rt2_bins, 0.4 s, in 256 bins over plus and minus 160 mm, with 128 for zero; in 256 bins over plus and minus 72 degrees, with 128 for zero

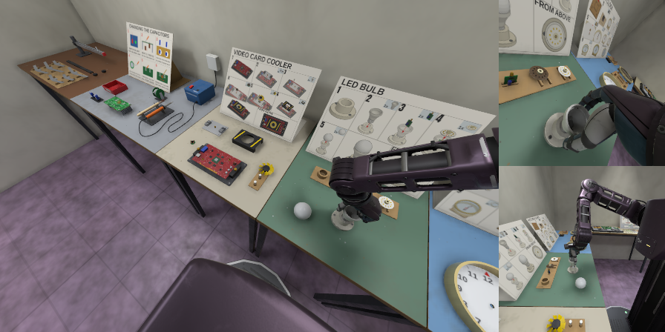R 432 -117 80, 0 0 -100, 35 -94 0, 56, tips 13 4 105, 19 72 106, 4 72 106, -9 36 47, -18 35 42. Base. Camera 114 38 549, 50 32 -80, 54 -84 0

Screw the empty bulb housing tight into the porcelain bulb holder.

0 128 128 128 128 128 210 90 128 129 128 128 128 128 128 127 128 128 128 128 128 128 128 128 128 128
